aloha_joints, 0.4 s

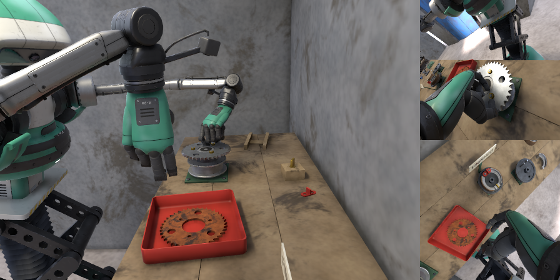R joints 115 74 -80 104 -77 110 -56, 449 -311 1059, 0 65 -76, -1 -76 -65, 39, tips 16 19 124, 24 74 125, 6 73 125, -10 40 66, -22 39 60. L joints 100 19 -91 41 123 -107 -116, 570 140 911, 0 0 -100, 79 61 0, 12, tips 18 -28 107, 17 -66 108, 7 -44 74, -10 -40 66, -22 -39 59. Torso joints 203. Base. Camera 496 -802 1249, 6 95 -32, 99 -9 -7
[1.737, 0.329, -1.589, 0.716, 2.152, -1.859, -2.018, 0.12, 0.018, -0.028, 0.107, 0.017, -0.066, 0.108, 0.007, -0.044, 0.074, -0.010, -0.040, 0.066, -0.022, -0.039, 0.059, 2.000, 1.293, -1.401, 1.817, -1.338, 1.926, -0.977, 0.41, 0.016, 0.019, 0.124, 0.024, 0.074, 0.125, 0.006, 0.073, 0.125, -0.010, 0.040, 0.066, -0.022, 0.039, 0.060, 0.203, 0.000, 0.000, 0.000]

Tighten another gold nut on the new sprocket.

[1.786, 0.424, -1.535, 0.851, 2.178, -1.855, -1.857, 0.27, 0.017, -0.018, 0.108, 0.016, -0.075, 0.107, 0.007, -0.044, 0.074, -0.010, -0.040, 0.065, -0.021, -0.039, 0.059, 2.001, 1.292, -1.401, 1.818, -1.338, 1.926, -0.976, 0.41, 0.015, 0.019, 0.124, 0.024, 0.073, 0.125, 0.006, 0.073, 0.125, -0.010, 0.040, 0.065, -0.021, 0.039, 0.059, 0.203, 0.000, 0.000, 0.000]
